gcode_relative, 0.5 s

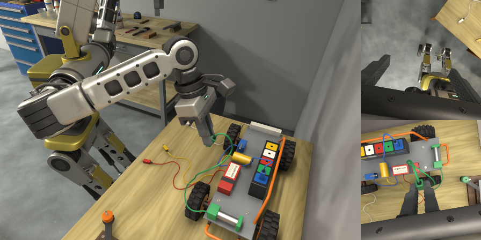R 522 -389 297, 32 -12 -94, -34 -94 0, 12. L 321 243 440, 0 0 -100, 0 -100 0, 110. Base. Camera 488 -811 669, -6 79 -61, 100 7 0

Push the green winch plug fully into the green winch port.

T1 G91 G1 X104.7 Y38.5 Z-39.3 A-5.5 B-14.6 C-2.2 S0.1
